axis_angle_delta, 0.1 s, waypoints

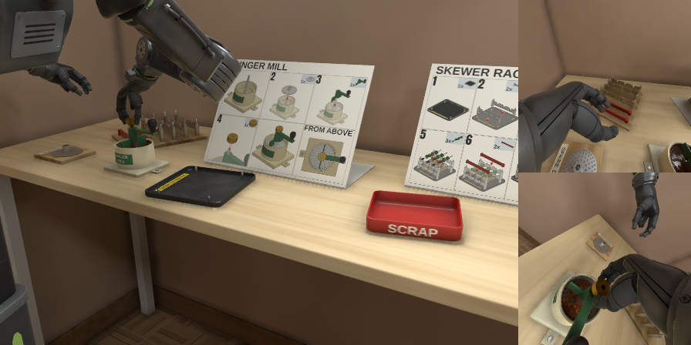R 514 10 132, 0 -1 -100, 34 94 -1, 23, tips 12 22 105, 21 57 105, 5 57 105, -8 34 49, -18 33 44. L 593 198 192, 7 -67 -74, -99 -11 0, 33, tips 12 -16 104, 20 -62 106, 5 -62 105, -8 -34 56, -17 -33 50. Base. Camera -611 -636 417, 91 25 -33, 25 -97 -3

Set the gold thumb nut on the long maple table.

right position: 0.0 0.0 0.5; rotation: -0.01 0.01 1.00 7.0; gripper: 0.8; thumb: 0.2 1.8 -0.6; index: -0.2 -1.0 -0.3; middle: 0.0 -0.9 -0.4; ring: 0.0 0.1 -0.1; little: 0.0 0.1 -0.1
left position: -0.1 0.0 0.0; rotation: 0.00 -0.25 0.97 0.7; gripper: 3.4; thumb: 0.0 0.0 0.0; index: 0.0 0.0 0.0; middle: 0.0 0.0 0.0; ring: 0.0 0.0 -0.1; little: -0.1 0.0 0.0
base: 0.0 0.0 0.0
